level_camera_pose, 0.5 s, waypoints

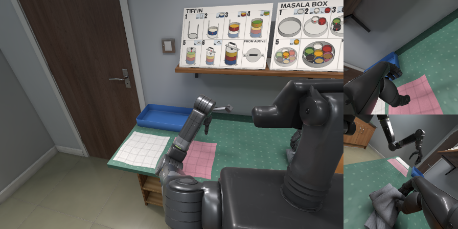R 552 650 625, -35 93 5, -93 -36 12, 5, tips 18 36 124, 23 57 126, 4 55 126, -13 50 123, -28 50 109. L 137 576 734, 0 100 0, -14 0 -99, 60, tips 15 -9 124, 21 -84 126, 4 -84 125, -12 -85 122, -28 -87 109. Base. Camera 1509, -4 55 83, 100 7 0
R638663406465593505407464512005t500500500i500500500m500500500r500500500l500500500 L534644434500600500486500401060t500500500i500500500m500500500r500500500l500500500 B500500500

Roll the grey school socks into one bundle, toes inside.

R648670402446583515420444523000t500525490i496482493m500491496r500497499l500499500 L534644433500600500486500401060
